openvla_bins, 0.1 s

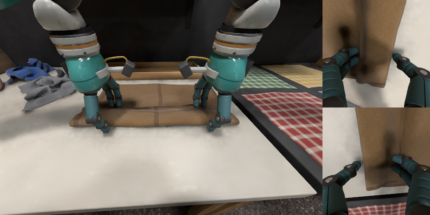R 115 15 279, 0 73 69, -5 -68 73, 63, tips 0 -41 145, 12 40 147, -12 40 147. L -133 16 281, 0 74 68, 6 68 -74, 70, tips 0 44 146, 12 -43 147, -12 -43 147. Base. Head -3 40. Camera 212, 0 -77 -64

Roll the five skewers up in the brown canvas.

128 128 128 128 128 128 111 128 129 128 128 127 128 128 126 128 128 128 128 128 128 128 126 128 127 128 128 130 128 128 130 128 128 128 128 128 128
